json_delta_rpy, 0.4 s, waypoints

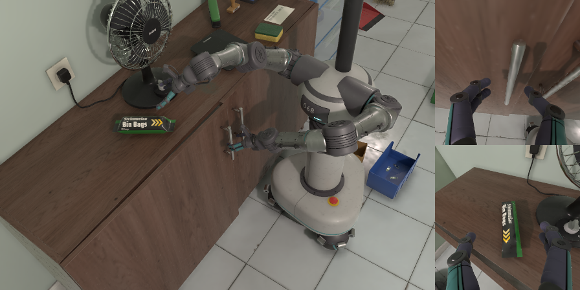R 506 -264 935, 54 -59 -60, -73 -68 0, 81, tips 0 -47 96, 8 45 97, -8 45 97. L 342 -151 682, 18 -84 -50, -98 -21 0, 42, tips 0 27 97, 8 -26 97, -8 -26 97. Camera 938 554 1728, -39 -53 -75, -73 68 -10

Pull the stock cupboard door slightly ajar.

{"right": {"position": {"x": 0.0, "y": 0.6, "z": 0.1}, "thumb": {"thumb_x": 0.0, "thumb_y": 0.5, "thumb_z": -0.4}, "index": {"index_x": 0.0, "index_y": 0.1, "index_z": -0.1}, "middle": {"middle_x": 0.0, "middle_y": 1.0, "middle_z": 0.1}}, "left": {"position": {"x": 5.5, "y": -69.1, "z": 1.0}, "rotation": {"roll": -0.2, "pitch": 0.0, "yaw": 1.5}, "grip": 0.51, "thumb": {"thumb_x": 0.0, "thumb_y": 0.2, "thumb_z": 0.0}, "index": {"index_x": 0.0, "index_y": -0.3, "index_z": 0.0}, "middle": {"middle_x": 0.0, "middle_y": -0.3, "middle_z": 0.0}}}
